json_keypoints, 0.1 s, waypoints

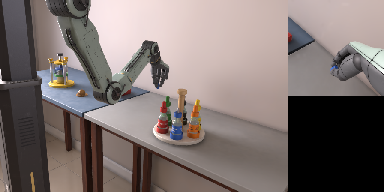R 665 230 126, 6 3 -100, 93 37 7, 4, tips 20 43 148, 31 66 149, 8 67 149, -13 52 67. Base. Camera -277 -937 561, 56 77 -32, 82 -58 4
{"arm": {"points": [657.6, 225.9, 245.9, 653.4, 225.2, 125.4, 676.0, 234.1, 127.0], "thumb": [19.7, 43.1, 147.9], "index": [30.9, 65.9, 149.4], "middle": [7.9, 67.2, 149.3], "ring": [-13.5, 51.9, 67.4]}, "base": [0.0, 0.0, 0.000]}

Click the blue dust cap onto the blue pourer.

{"arm": {"points": [637.8, 116.6, 285.8, 635.0, 116.6, 165.4, 654.4, 121.6, 166.6], "thumb": [22.7, 66.8, 138.9], "index": [28.1, 53.9, 144.4], "middle": [7.2, 55.2, 143.4], "ring": [-13.5, 51.6, 67.9]}, "base": [-0.1, 0.0, 0.000]}
